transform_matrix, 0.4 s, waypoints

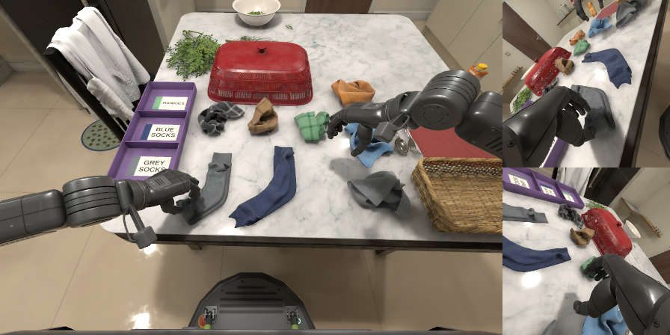R 463 -231 132, 0 0 -100, 82 57 0, 57, tips 15 11 124, 21 82 125, 4 83 125, -13 83 122, -27 85 109. L 337 163 49, 7 -6 -100, -74 66 -9, 31, tips 15 -24 124, 21 -70 126, 4 -70 125, -12 -70 121, -28 -72 110. Base. Head 0 52. Camera 107 0 561, 55 0 -84, 0 -100 0
right matrix: -0.574 0.819 0.001 0.463 0.819 0.574 0.000 -0.231 -0.001 0.001 -1.000 0.132; gripper: 0.057; thumb: 0.015 0.011 0.124; index: 0.021 0.082 0.125; middle: 0.004 0.083 0.125; ring: -0.013 0.083 0.122; little: -0.027 0.085 0.109
left matrix: -0.667 -0.742 0.067 0.337 -0.745 0.664 -0.065 0.163 0.003 -0.093 -0.996 0.049; gripper: 0.031; thumb: 0.015 -0.024 0.124; index: 0.021 -0.070 0.126; middle: 0.004 -0.070 0.125; ring: -0.012 -0.070 0.121; little: -0.028 -0.072 0.110
base: 0.000 0.000 0.000
head: 0.001 0.906

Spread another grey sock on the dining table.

right matrix: -0.573 0.819 0.001 0.463 0.819 0.573 0.000 -0.231 -0.001 0.001 -1.000 0.133; gripper: 0.056; ring: -0.012 0.083 0.122; little: -0.028 0.084 0.109
left matrix: -0.725 -0.685 0.074 0.315 -0.689 0.720 -0.085 0.176 0.005 -0.113 -0.994 0.048; gripper: 0.034; thumb: 0.015 -0.023 0.124; index: 0.021 -0.071 0.125; middle: 0.004 -0.071 0.125; ring: -0.012 -0.072 0.121; little: -0.028 -0.073 0.110
head: -0.001 0.904
